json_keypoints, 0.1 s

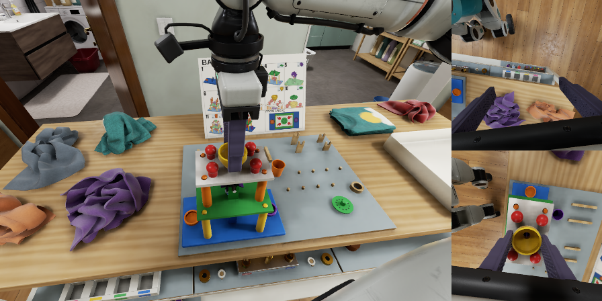R 395 -159 254, 0 0 -100, 95 -30 0, 55. L 330 329 355, 0 0 -100, 0 100 0, 128. Base. Head -24 43. Camera 146 -34 520, 67 -30 -68, -41 -91 0
{"right": {"points": [395.1, -159.3, 373.9, 359.3, -147.9, 253.9, 431.0, -170.5, 253.9]}, "left": {"points": [329.9, 329.1, 474.5, 329.9, 403.1, 354.5, 329.9, 255.1, 354.5]}, "base": [0.0, 0.0, 0.000], "head": [-0.421, 0.750]}

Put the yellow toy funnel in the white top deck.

{"right": {"points": [395.0, -159.3, 373.8, 353.0, -145.9, 253.8, 437.0, -172.4, 253.8]}, "head": [-0.424, 0.750]}
